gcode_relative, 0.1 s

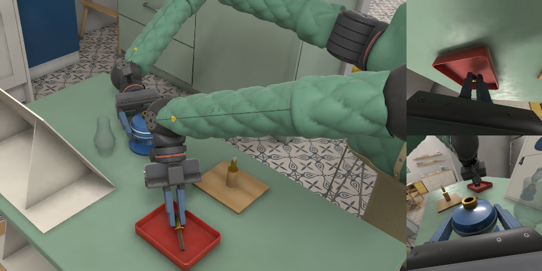R 674 -363 56, 23 96 -18, 97 -24 0, 88. L 768 -84 32, 21 55 -81, -93 36 0, 11. Camera 1161 485 761, -50 -63 -59, -81 58 6

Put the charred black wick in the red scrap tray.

T1 G91 G1 X0.0 Y0.0 Z0.0 A0.0 B0.0 C0.0 S74.0
T2 G91 G1 X0.0 Y0.0 Z0.0 A0.0 B0.0 C0.0 S35.6
